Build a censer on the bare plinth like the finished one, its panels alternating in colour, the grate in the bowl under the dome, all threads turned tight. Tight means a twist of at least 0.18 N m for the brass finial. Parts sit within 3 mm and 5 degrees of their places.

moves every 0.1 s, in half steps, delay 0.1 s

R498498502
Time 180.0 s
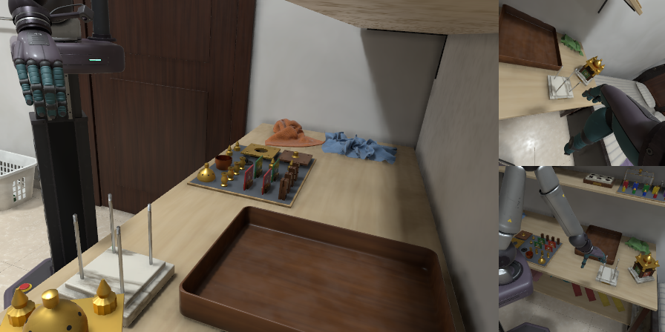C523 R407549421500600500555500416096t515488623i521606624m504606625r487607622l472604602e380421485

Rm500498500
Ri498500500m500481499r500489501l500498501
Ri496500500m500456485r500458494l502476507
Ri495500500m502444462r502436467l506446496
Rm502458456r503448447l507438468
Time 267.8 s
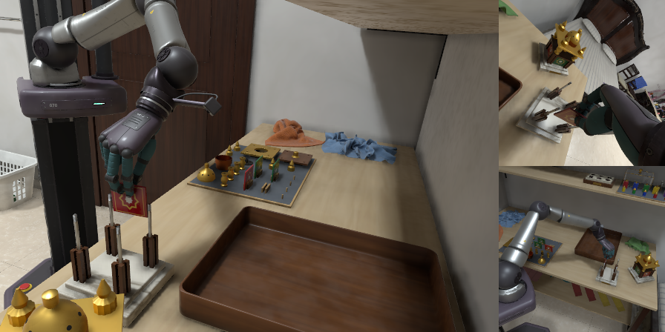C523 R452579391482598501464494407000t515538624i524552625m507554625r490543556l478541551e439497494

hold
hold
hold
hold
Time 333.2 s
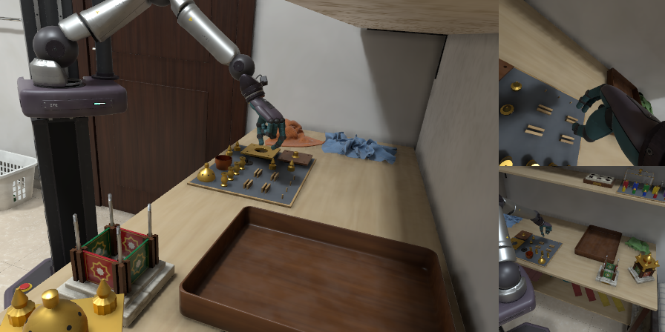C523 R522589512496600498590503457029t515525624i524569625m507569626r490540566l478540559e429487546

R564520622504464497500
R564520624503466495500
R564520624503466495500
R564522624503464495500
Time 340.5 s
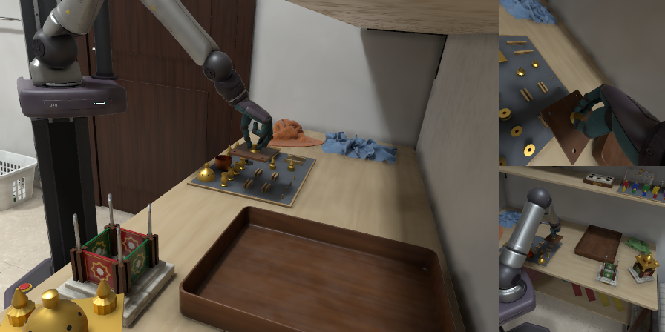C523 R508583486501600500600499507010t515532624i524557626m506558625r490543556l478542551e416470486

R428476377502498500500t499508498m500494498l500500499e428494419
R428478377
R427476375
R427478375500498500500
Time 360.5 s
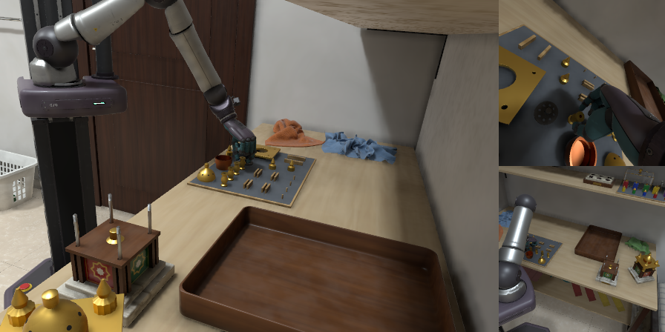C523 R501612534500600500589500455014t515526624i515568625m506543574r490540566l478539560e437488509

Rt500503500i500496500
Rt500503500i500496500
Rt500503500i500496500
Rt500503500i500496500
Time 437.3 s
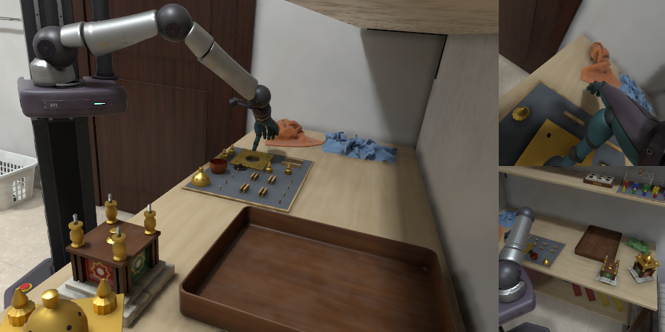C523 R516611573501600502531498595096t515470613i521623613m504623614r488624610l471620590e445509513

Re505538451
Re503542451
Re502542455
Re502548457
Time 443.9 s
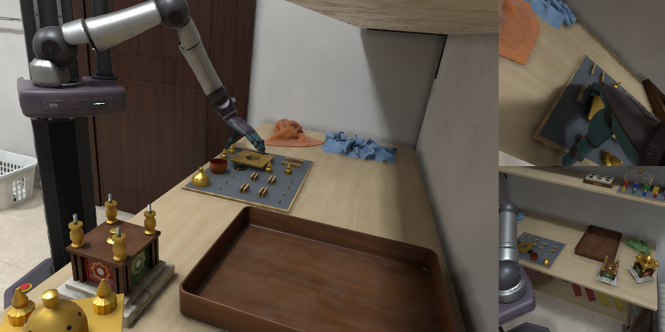C523 R502618574504600498595496469096t515474615i521618617m504619618r487626610l472617592e440500534

Ri500495503m500494503l500496504
Rt500501501i500494504m500495503l500496503
R496508499t500502501i500494503m500496503r500492505l500496504
Rt500503502i500495503m500496503l500495503
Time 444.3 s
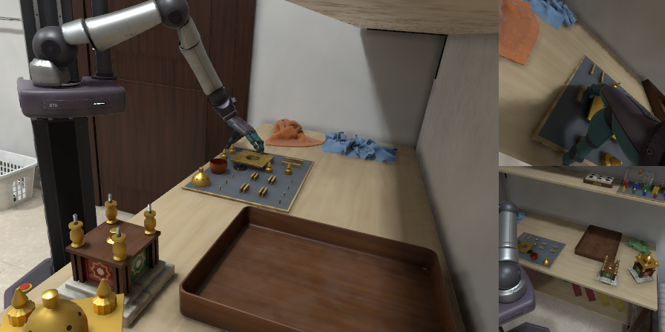C523 R502618574504600498595496469096t515476616i521613620m504613621r487626610l472612596e440500534

Rt500504502i501494503m500495503r500497502l500495504
Rt500504502m500495502l500495504
Rt500503502i501495503m500494502l500495504
Rt500503502i501496502m500495501l500495503
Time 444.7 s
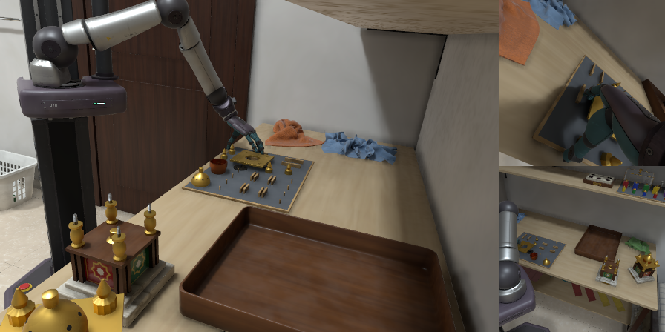C523 R502618574504600498595496469096t515480619i520607623m504606625r487626610l472606601e440500534

Ri501496502m500496501r500496502l500496503
Rt500505503m500496500l500496502
Rt500505503i501496501m500496500l500496502
Rt500505503i501496501m500496500r500497501l500501500
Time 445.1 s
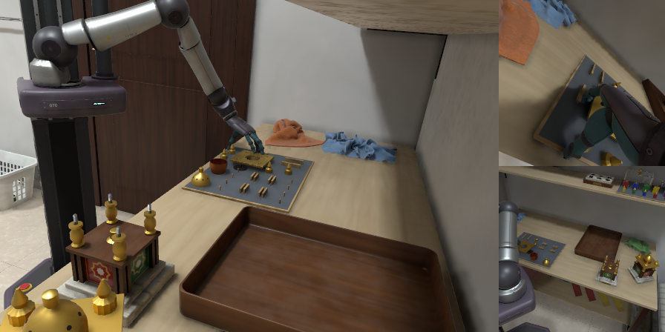C523 R502619574504600498595496469096t515483621i520604625m504602626r487626609l472600604e440500534

Rt500506502i501494500m500496499
Rt500506502i501494500m500496500r500498501l500498501
Rm500495500r500499500l500496502
Ri501494500m500495500l500495502
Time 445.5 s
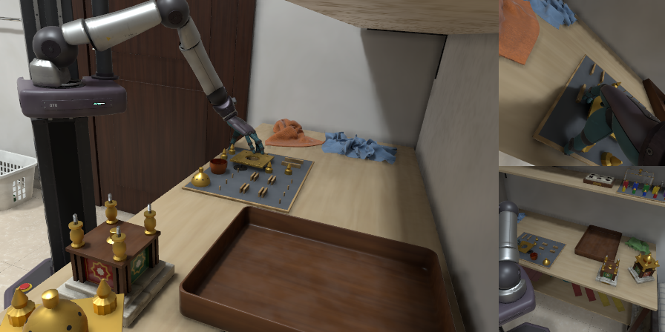C523 R502619574503600499595497469094t515488623i520597625m504597625r487627608l472597606e440500534

Ri501494500r500499500l500496502
Rt500505501i500494500m500495500r500501500l500495502
Ri500494500m500495500l500494502
Rt500503500i500493500m500495500l500495502
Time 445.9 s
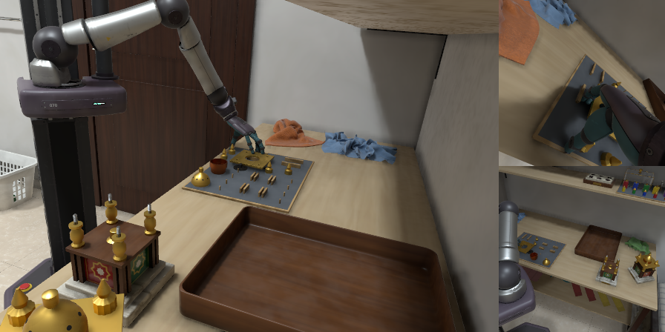C523 R502619574503600499595497469087t515490624i521591625m504593625r487628607l472594607e440500534

Rt500507500i501493500m500495500l500496501
Rt500508500i501494500m500495500l500491501
Rt500508501i500494500m500495500l500494501
Rt500509501i500494500m499495500
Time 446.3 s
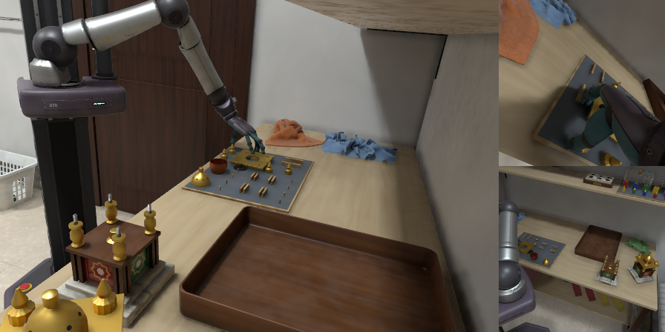C523 R502618574502600498595497469075t515495624i521584625m505587625r487629607l472592608e440500534

Rt500508500i500494500m499495500l501490501
Ri500495500m500495500
Rt500508500i500496500m500495500l501490502
Rt500508500i500496500m500495500l501489502
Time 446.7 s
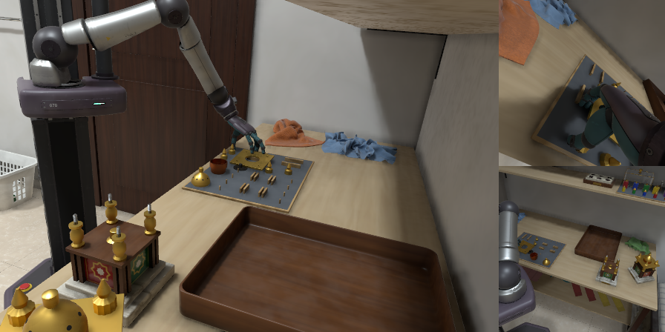C523 R502618574503600498595497469061t515502624i521577625m504580625r487629607l472589608e440500534

Rt500508500i500496500m500495500
Rt500507501i500496500m500495500l501490501
Rt500506500i500496500m500495500
Rt500506500i501496500m500495500l501491501
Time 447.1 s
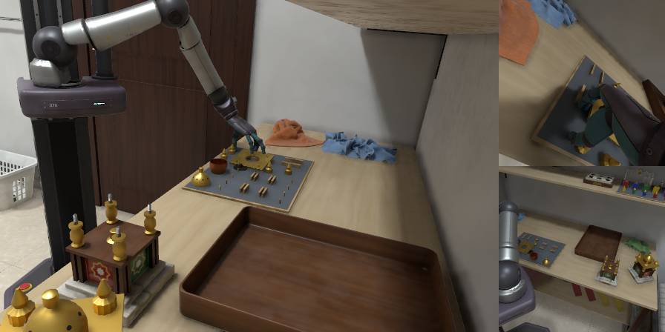C523 R502618574503600498595497470051t515508624i520572625m504575625r487629607l471586608e440500534

Rt500505500i501496500m500495500l501490501
Rt500505500i500496500m500495500
Ri500496500m500495500
Rt500504500i500496500m500495500l501490501
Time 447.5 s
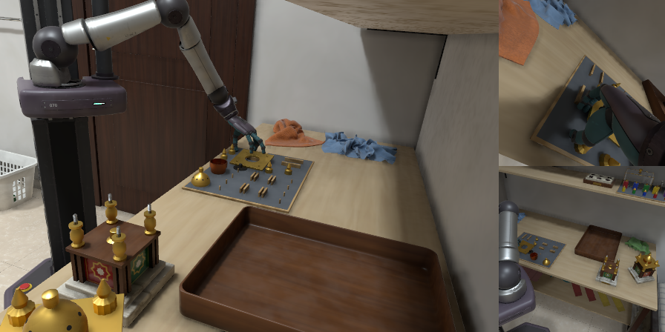C523 R502618574503600498595497470040t515513624i521567625m504569625r487628607l471585608e440500534

Rt500504500i500496500m500495500
Ri500496500m500495500
Rt500503500i500496500m500495500l501496501
Rt500503500i500496500m500495500
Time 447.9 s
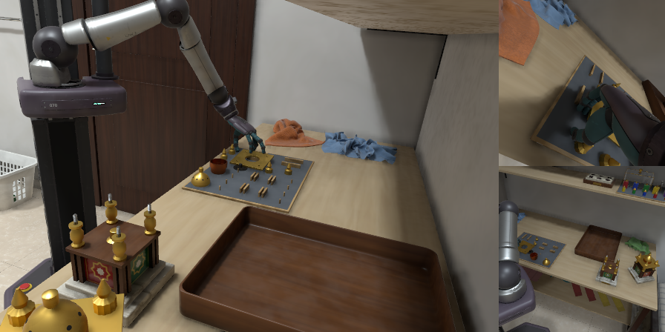C523 R502618574503600497595496470032t515516624i521563625m504564625r487628607l471583608e440500534

Ri500496500m500495500
Rt500503500i500496500m500495499
Rt500497500i500496500m500495499l502497501
Ri500496500m500495500
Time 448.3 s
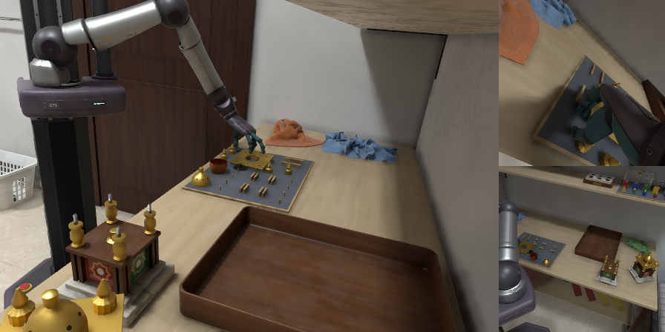C523 R502618574503600497595497470025t515518624i521558625m504558625r487628607l471584609e440500534

Ri500496500
Ri500495500m500496500l501498500
Ri500495500m500495500
Rt501506500i500498499m500498499r500498501
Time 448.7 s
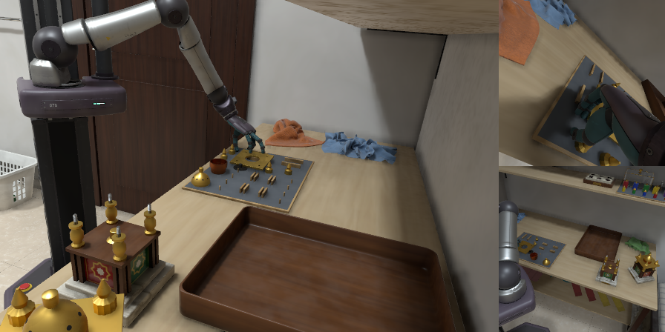C523 R502618574503600497595496469022t515515624i521553626m505553625r487628607l471584609e440500534

Rt502517498i499493497m500496498r501497501l502496501
R496506499t503528494i499489494m500494496r501496502l502495501
R496500499t502527493i499488495m500493497
R496492499t501518494i499490496m500493497r500498501l502497501
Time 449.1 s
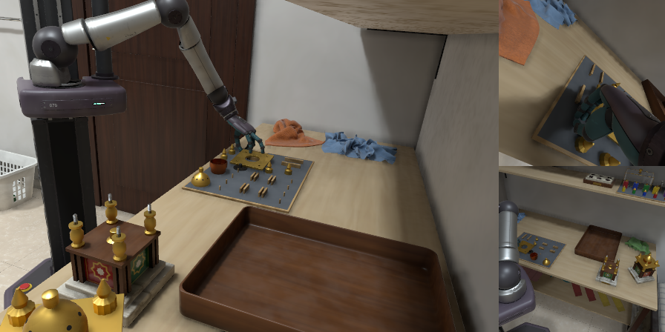C523 R502618574503600497595497469000t516534621i520545622m505548623r488626608l471583609e440500534

R494486499t501510497i499492498m500497499
R494482499t501501500i501496499m500501501r500500501l501499500
R496480499t500493502i503501501m500504503r500501500l500502500
R498486498t500491502i502504501m500504503
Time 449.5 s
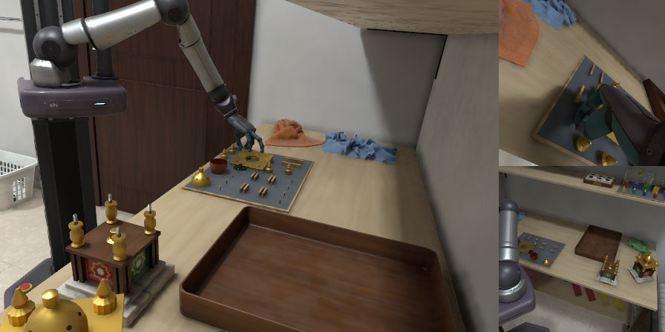C523 R502616574502600499595498469000t515535622i520545623m504545622r488625609l473581610e440498533

Rr500499500l500501500
Rt501505499i500498499m500499500r500499501l500501500
Rt502518494i499490496m500496497r500498501
Rt502523492i499488494m500494496r500498501l501500500
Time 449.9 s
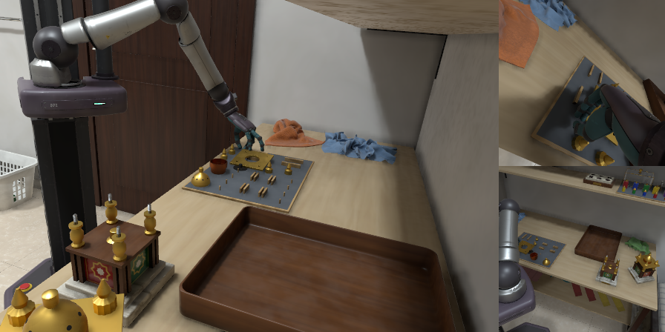C523 R502615574501600500595499469000t516534622i520545623m504547624r488625609l472584610e439497532

Rt502517494r500497501l501500500
Rt500493503i501506502m500505503r500497503l500496500
Rt500492503
Rt500494503r500498503
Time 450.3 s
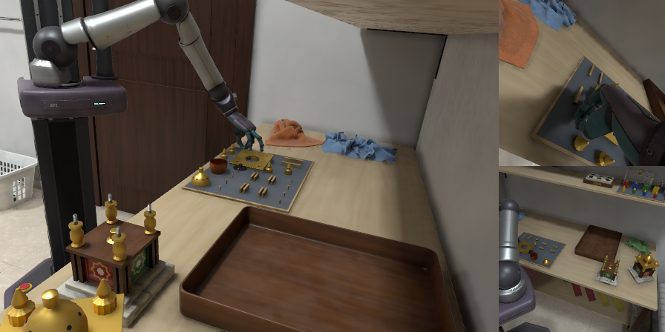C523 R502615574501600500595499469000t515533623i521549625m504548624r488622612l472580610e439497532

Rr500496503l500497500
Rr500495504l500497500
Rt500502500r500495504l500497500
Rt500499500i500506501m500511500r499479508l500487500
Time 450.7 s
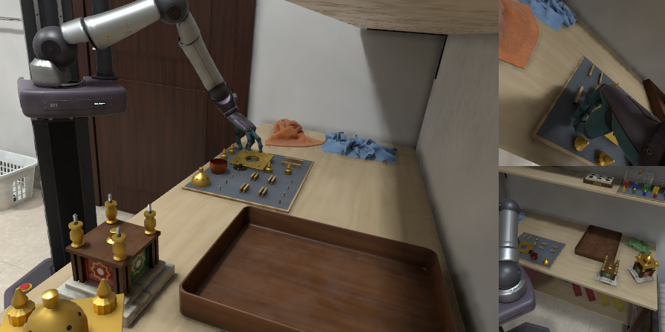C523 R502615574501600500595499469004t515531624i521551625m504550625r488617616l472577610e439497532

Rt500488500i500519500m500521500r500458506l500500499
Rt500476500i500534500m500533501r500472504l500514499
Rt500466500i500536500m500533501r501491501l498527497
Rt500466498i500540497m500540498r500520498l500525494
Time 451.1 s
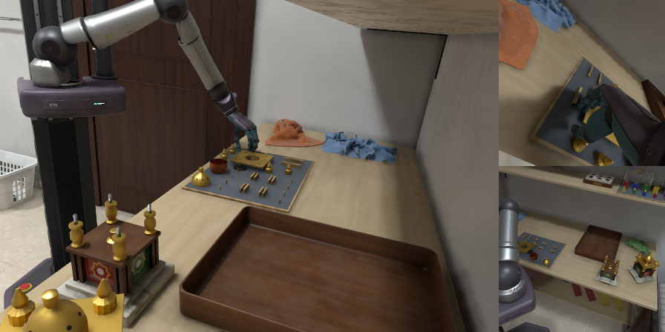C523 R502614574502600499595498469045t515516625i521576626m504576626r487588622l472582610e439496532

Rt500467493i500536490m500536492r501537488l498531482
Rt500473490i500529487m500531488r501535486l500523484
Rt500481490r501524486l500517487
Rt499490494r500506496l501506494
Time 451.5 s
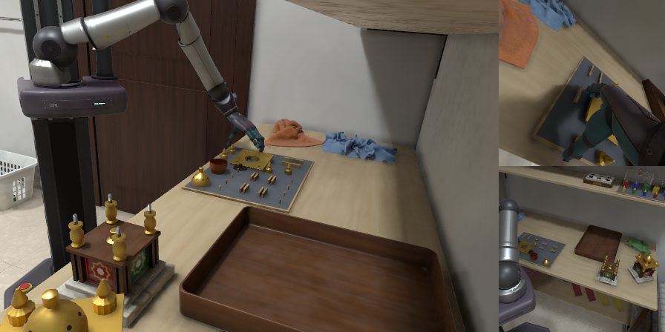C523 R502615574501600499595498469096t515476618i521618616m504618618r488624611l470616593e439497532

Rt497497497r499498501
Rt500499498r499495503
Rt501500499
hold
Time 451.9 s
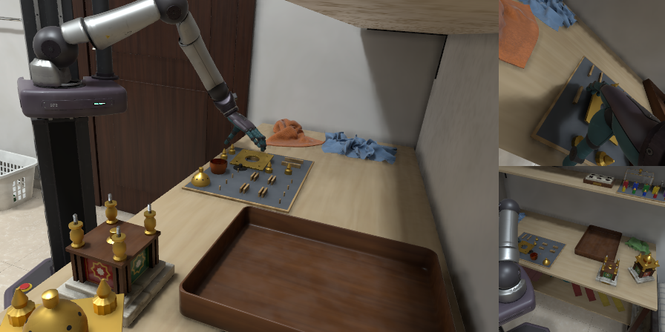C523 R502615574501600500595499469096t514470613i521623613m504623614r487625610l472618592e439497532

hold
R498490500
R498482500
R498478500
R498480498
R498486498
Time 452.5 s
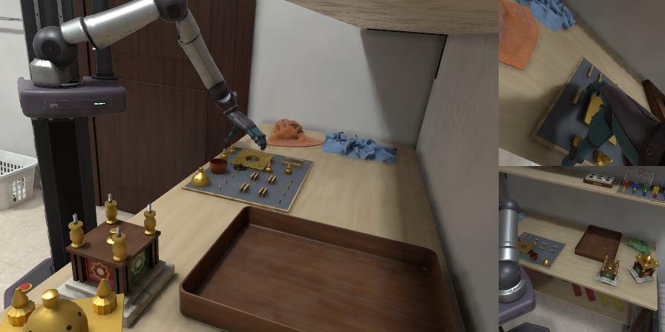C523 R502613574501600500595499469096t515471613i521623613m504623614r487624610l472618592e439495532

hold
hold
hold
hold
hold
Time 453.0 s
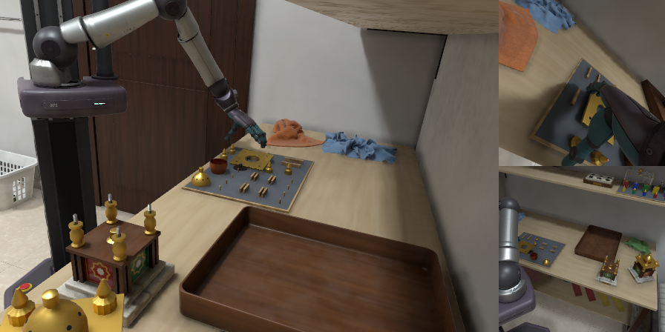C523 R502611574501600500595499469096t515471613i521623613m504623614r487624610l472618592e438494531

hold
R498506502
R498516502500502500500
R498524502
R498526500
R498526500
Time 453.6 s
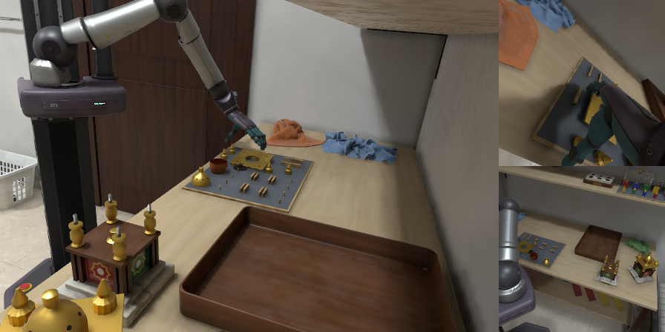C523 R502614574501600500595499469096t515471613i521623613m504623614r487624610l472618592e439497532

R496524501
R496524501
R496522501
R498520500
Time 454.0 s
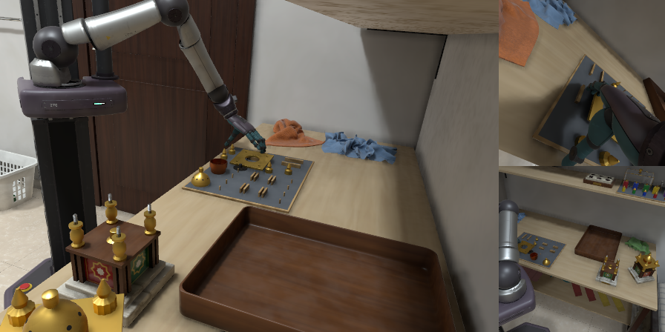C523 R502618574502600499595498469096t515471613i521623613m504623614r487626609l472618592e440499534

Rr500497502
hold
Rt500504503i500495504m500495504r501494505l500495505
Rr501494504
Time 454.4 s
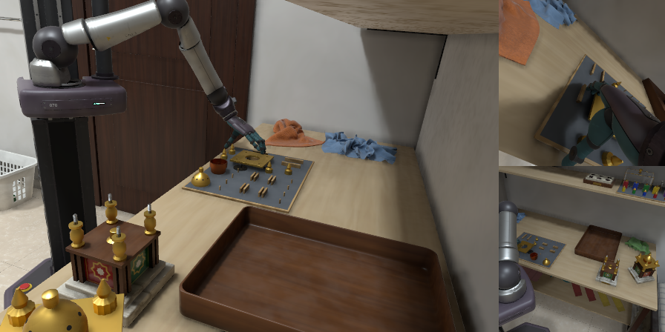C523 R502619575503600498595496468096t515471613i521622614m504622615r487627608l472617593e440500535

Ri500494504m500495504r501494504l500495505
Rt500502501i500493504m500494503r501493505l500495504
Ri500493504m500494503l500496503
Rt500502501m500495503l500496503
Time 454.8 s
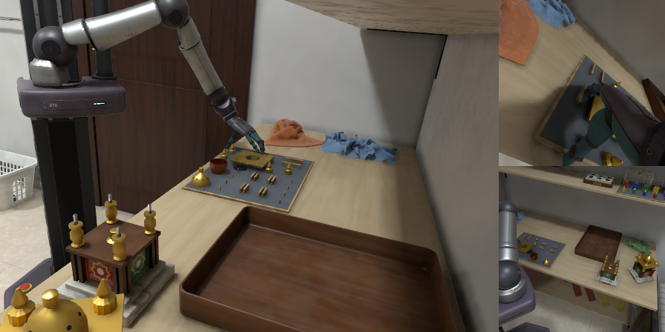C523 R502618574504600498595496468096t515475616i520615619m504615620r487626610l472609599e440500535

Rt500503502i501495503m500496503r500492505l500493505
Rt500504502i501495503m500496503
Rt500504502i501495503m500495503l500495503
Rt500504502i501494503m500495502r500492505
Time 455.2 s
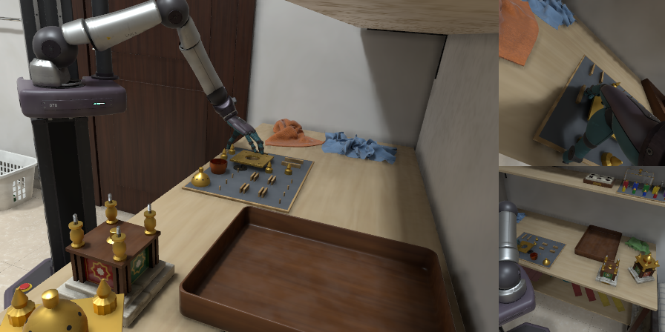C523 R502618574504600498595496468096t515479618i520611622m504610623r488625611l472603603e440500535

Rt500503502i501494503m500495502
Rt500503502i501495502m500495501r500492505l500502499
Rt500505503i501496502m500496501r500491505l500503498
Rt500505503i501496501m500495500
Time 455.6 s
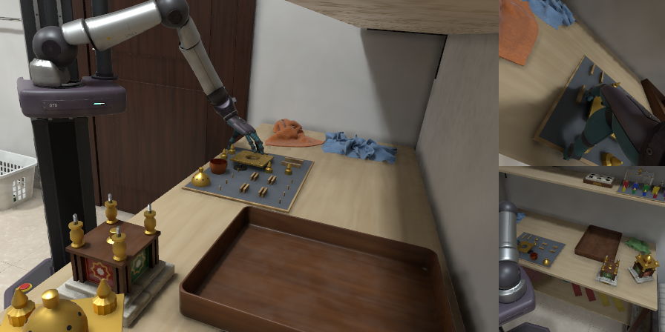C523 R502618574504600498595495468096t515482620i520605624m504604626r488625611l472603603e440500535

Rt500505503m500496500r500491505
Rt500506502i501496500m500496499
Rt500506502m500496500
Rt500508502i501501499m500495500r500496502
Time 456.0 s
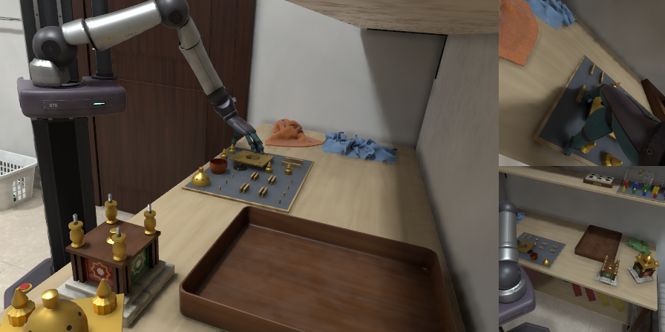C523 R502618574504600498595496468094t515489623i520597627m504598625r488624611l472602604e440500535

R494510499t500507501m500495500
Rm500495500
Rt500506500m500495500r500496502
Rt500507501i501508498m500495500r500496502
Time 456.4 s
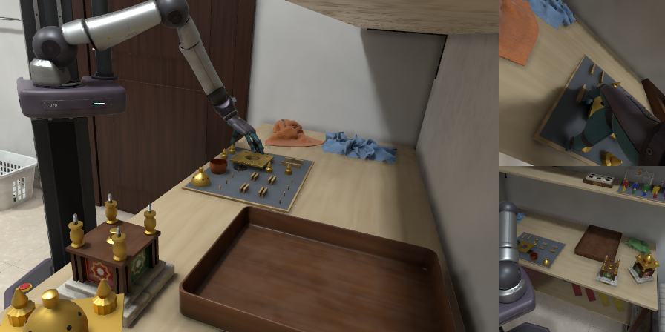C523 R502618574503600498595496468087t515493624i520596627m504593625r488626610l472602604e440500535

Rt500508501m500495500r500496502
Rm500495500r500496502
Rm500495500r500496502
Rm500495500r500496502
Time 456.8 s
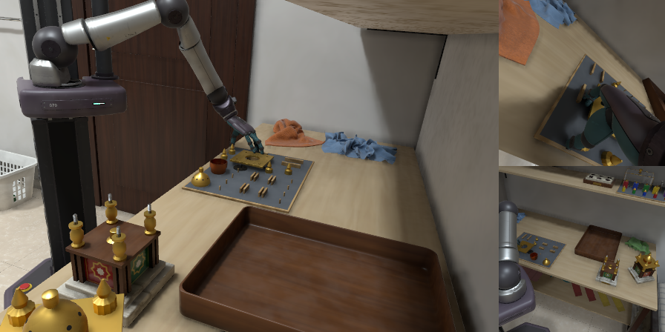C523 R502618574502600499595497468084t515496624i520602625m504586625r487627609l472602603e440500535

Rm500495500r500497501
Rm500495500
Rt500503501r500498501
Rt500501501m500495500r500499500
hold
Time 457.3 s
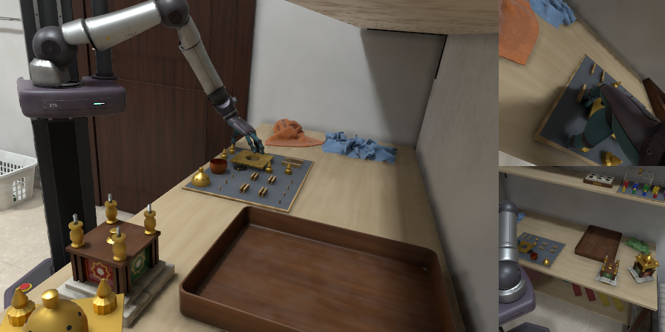C523 R502618574502600499595497468082t514496624i520603625m504584625r487627608l472602603e440500535

Rt501499500m500495500r501500500
Rm499495500r500501500
hold
Rm500495500
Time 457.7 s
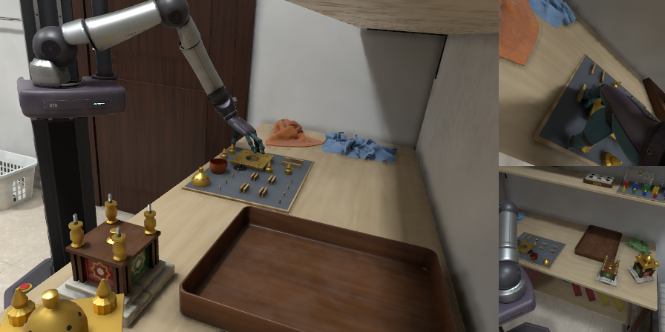C523 R502618574502600499595497468082t515495624i520603625m504581625r487629606l472602603e440500534

Rm500495500
Rm500495500
Rm500494500
hold
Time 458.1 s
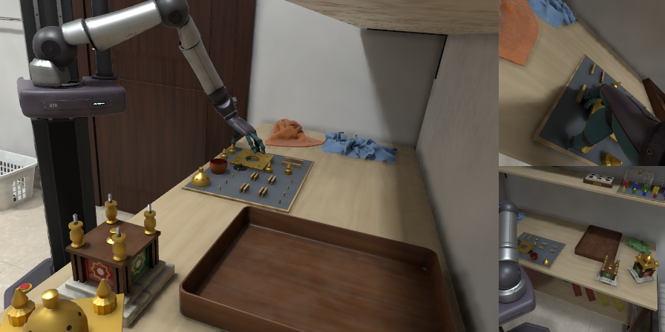C523 R502618574503600499595497468082t515494624i520603625m504580626r487630606l472603603e440500535

hold
Rm500494499
hold
hold
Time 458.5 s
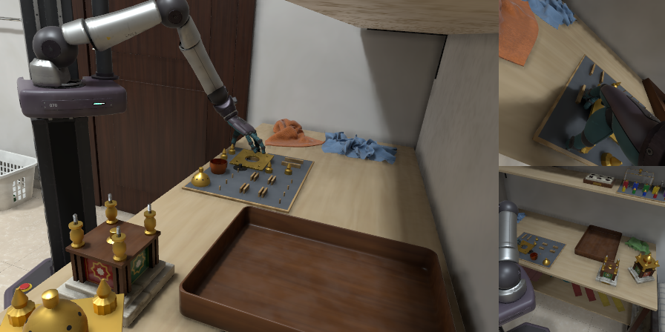C523 R502618574503600499595497468082t515494624i520603625m504579626r487630606l472603603e440500535

Rm500495500r501498501
Rm500496500
Rm500496500r500499501
Rm500495500r500499500
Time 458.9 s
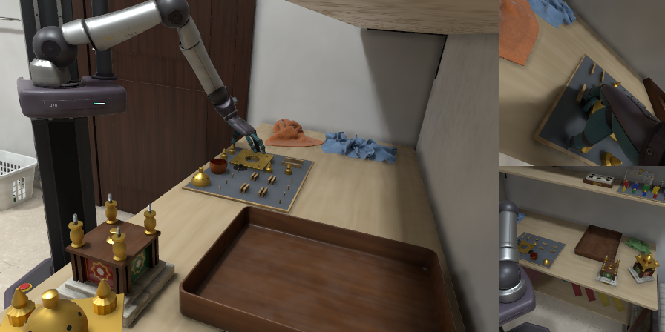C523 R502618574502600499595497468078t515495624i520604625m504572625r487630605l472603603e440500534

hold
Rm500495500
Rm500495500r500501500
hold
Rm500499500l500499500
Rt500512502i501495502m500497499r501499501l500499501
R492502501t501524502i501489503m500494498r501497502l500498501
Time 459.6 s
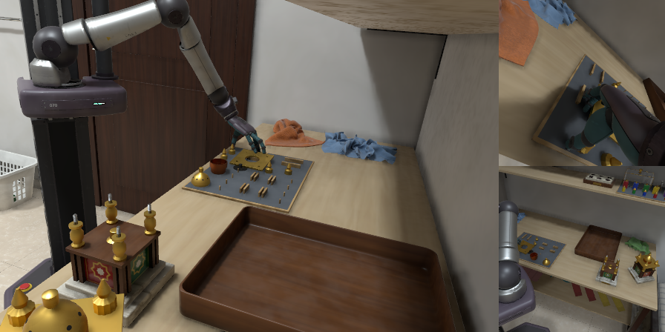C523 R502618574502600499595497468078t515494624i520603625m504571625r487631604l472603603e440500534

R494496501t501533501i500485504m500492498r501496502l500498501
R498488498t501531500i500488502m500494498l499500500
R500484498t501524498i500492501m500496499l500504498
R498480500t502524492i501486498m500486499l500504498
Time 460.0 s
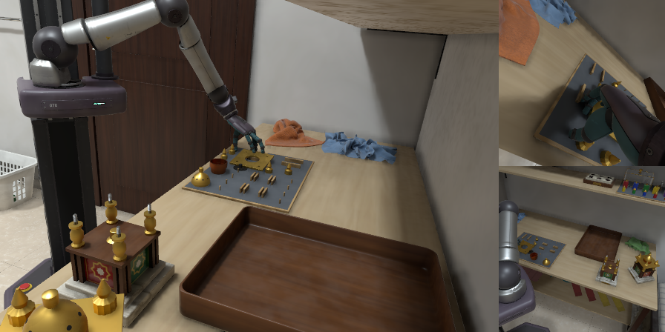C523 R502618574501600500595499468044t516518626i520590628m504564623r488629605l472600605e440499534

R496480501t501518493i501483496m500483499r500499501
R496486501t501512495
Rt500511496i500486496m501490498r500499501l500499501
Rt500507498
